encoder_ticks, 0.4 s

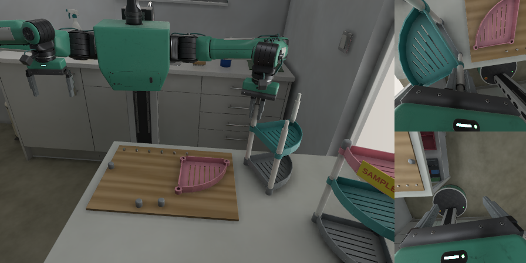R joints 111 59 -92 127 -71 97 -112, 433 -251 235, 0 0 -100, 0 -100 0, 110. L joints 109 69 -98 98 98 -98 1, 559 458 216, 1 0 -100, -46 -89 0, 17. Torso joints 605. Base. Camera 1355 165 631, -85 10 -52, 9 99 5
3314,2725,1005,3489,1236,3149,775,110,3291,2833,934,3159,3161,930,2063,17,605,0,0,2048

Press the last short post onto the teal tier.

3313,2720,1004,3484,1235,3149,774,110,3267,2837,929,3161,3150,954,2060,0,604,0,0,2048
